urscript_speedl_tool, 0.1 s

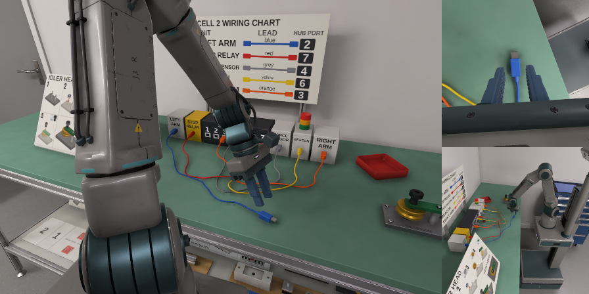R 94 403 506, 33 91 -26, -64 1 -77, 29. Base. Camera 468, -1 46 89, 100 2 0

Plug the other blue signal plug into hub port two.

speedl(in_tool([-0.030, 0.001, 0.124, 0.00, 0.00, 0.00]), a=5)
rq_move(188)
set_base([0.000, 0.000, 0.00])
